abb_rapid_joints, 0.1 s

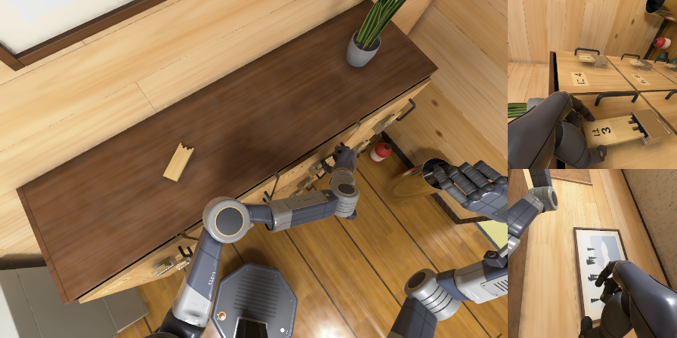R joints 35 74 -2 73 101 -92 -84, 554 -240 1541, 76 56 -34, -34 78 52, 33, tips 15 14 110, 15 80 110, 6 44 74, -10 41 66, -22 39 60. L joints -13 96 -111 53 53 -57 27, 662 -103 1201, 47 46 -75, -70 71 -1, 25, tips 15 -19 124, 15 -74 125, 6 -45 63, -10 -42 56, -22 -41 51. Torso joints 783. Camera 326 88 2035, 28 5 -96, 21 -98 1
T_ROB_R: MoveAbsJ [34.6,74.3,-2.0,72.9,101.0,-91.9,-84.1], vmax, fine, tool0;
T_ROB_R: g_MoveTo 33.4;
T_ROB_R: Set_thumb [15.4,13.7,109.6];
T_ROB_R: Set_index [15.4,80.5,110.5];
T_ROB_R: Set_middle [6.4,43.7,74.1];
T_ROB_R: Set_ring [-9.9,40.6,65.6];
T_ROB_R: Set_little [-21.6,38.7,59.6];
T_ROB_L: MoveAbsJ [-13.3,96.0,-111.4,53.1,53.2,-57.4,26.9], vmax, fine, tool0;
T_ROB_L: g_MoveTo 25.1;
T_ROB_L: Set_thumb [14.9,-19.1,124.3];
T_ROB_L: Set_index [15.3,-73.8,125.1];
T_ROB_L: Set_middle [6.3,-44.5,62.8];
T_ROB_L: Set_ring [-9.8,-41.9,56.3];
T_ROB_L: Set_little [-21.7,-41.0,51.4];
Set_torso [783.4];

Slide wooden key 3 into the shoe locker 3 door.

T_ROB_R: g_MoveTo 33.2;
T_ROB_R: Set_thumb [14.9,13.6,109.9];
T_ROB_R: Set_middle [6.5,43.7,74.2];
T_ROB_R: Set_ring [-9.9,40.3,65.2];
T_ROB_R: Set_little [-21.4,38.7,59.6];
T_ROB_L: MoveAbsJ [-13.2,95.8,-111.4,53.2,52.9,-57.3,27.2], vmax, fine, tool0;
T_ROB_L: g_MoveTo 9.7;
T_ROB_L: Set_thumb [15.9,-32.8,121.1];
T_ROB_L: Set_index [16.9,-59.0,122.1];
T_ROB_L: Set_middle [6.3,-44.6,62.8];
T_ROB_L: Set_ring [-9.9,-42.1,56.0];
T_ROB_L: Set_little [-21.3,-41.0,51.5];
